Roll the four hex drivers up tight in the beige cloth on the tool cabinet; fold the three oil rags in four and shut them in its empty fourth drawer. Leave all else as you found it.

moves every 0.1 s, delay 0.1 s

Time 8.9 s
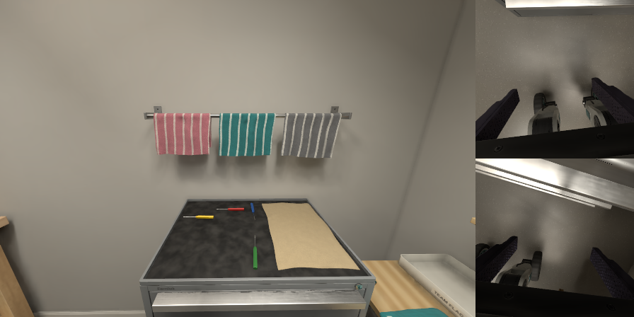C515 R558689304500600500599500515128e614598260 L479699281500600500599500514128e439627217 E492515

R501488495 L495487498
R502478490500501500500 L490476496500503500500
R503469487500502500500 L486466495500505500500
R503465485500502500500 L485461495500505500500
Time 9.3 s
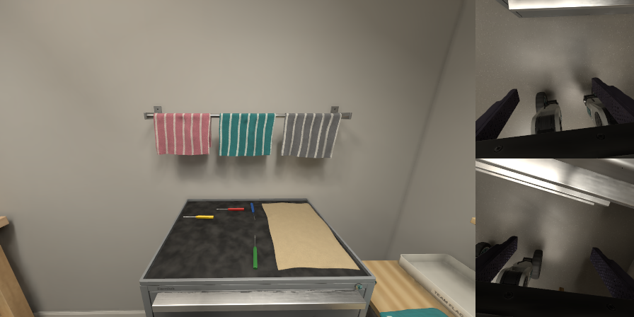C515 R559682301500600501599500513128e618594258 L475691280500600500599500511128e435627215 E492515

R503464485499502500500 L485460495499504500500
R503464487499502500500 L485460495499505500500
R502464489499502500500 L484460496500505501500
R501464492500502500500 L486460497500505501500e471493521
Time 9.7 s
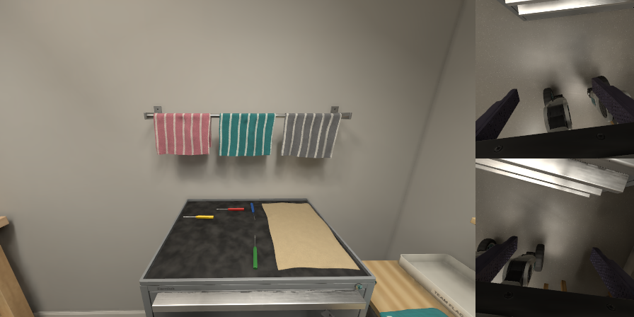C515 R560666295500600500599500510128e624586256 L469673278501600501600499503128e430626216 E492515

R501464494500502500494 L486460498499505500500e441479544
R500464497 L485461498499505500500e433467553
R500464499499501500484 L484461496499504500491e444462548
R500463500499501500500 L485460496498504500500e457462540
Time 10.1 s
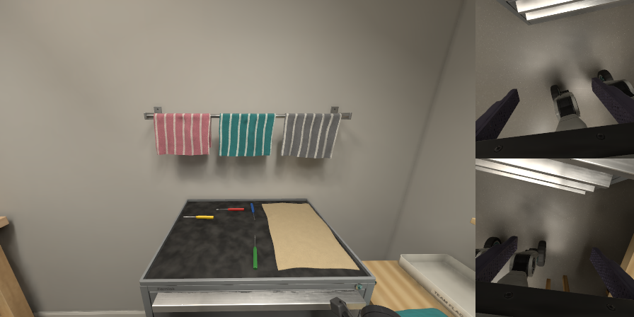C515 R560650293500600501600500508127e627580257 L463655276500600501600500496128e405614235 E492515

R500463500499501500485 L486460497498504500480e466461535
R500463500500501500500 L486460499499503500500e471461530
R500463500500501500490 L487459499499503500488e476462526
R500463500 L487459499499504499500e479462521
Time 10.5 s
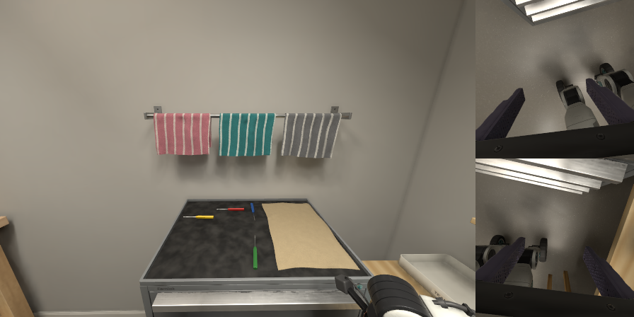C515 R560635293500600501600500507103e627576260 L457640275500600501600501491108e395602246 E492515

R499463500499501500490e498488513 L487460500499504500489e481462517
R499463500e499482515 L487460500499503500500e482459515
R499463500500501499490e499478514 L487459501499503500489e480454513
R499463499500502500500e499478514 L487459501499504500500e481452507
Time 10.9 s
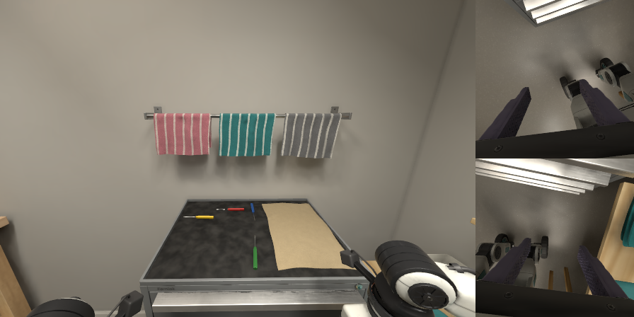C515 R560617293500600500600500505074e627568266 L450619275500600500599500484077e384579255 E492515

R499462500500502500491e498478513 L487459500500504500489e484450503
R499462500e497477513 L487460500500504500500e484450497
R498464500499500500496e496478512 L489461501499503500496e487452496
R498473500e498483508 L492471502499502500500e491464495
